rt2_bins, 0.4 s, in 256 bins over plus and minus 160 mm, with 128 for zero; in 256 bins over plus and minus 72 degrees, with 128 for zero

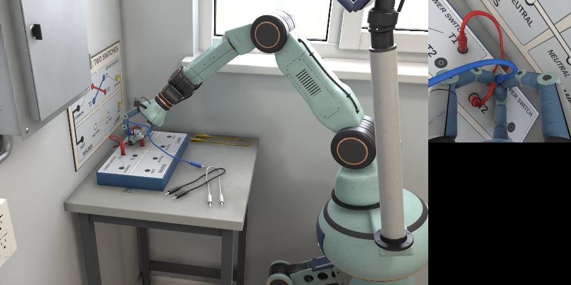R 653 -84 866, 66 30 -69, 42 -91 1, 9, tips 0 -16 132, 8 8 130, -8 7 130. Base. Camera 167 1156 1465, 15 -89 -43, -99 -17 1

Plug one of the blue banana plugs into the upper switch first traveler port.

0 127 128 135 119 149 127 203 128 124 129 132 130 129 125 129 129 128 128 128
